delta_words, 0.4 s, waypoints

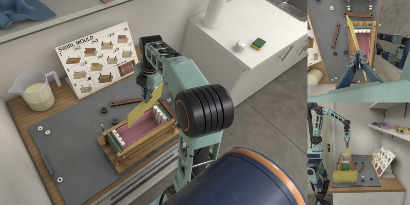R 27 761 557, 0 100 1, 78 1 -62, 2. Base. Camera 1052, 6 82 57, 100 -8 0

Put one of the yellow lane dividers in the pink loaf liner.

R left 33 down 30 near 24 cw 14 close 1 B501501500
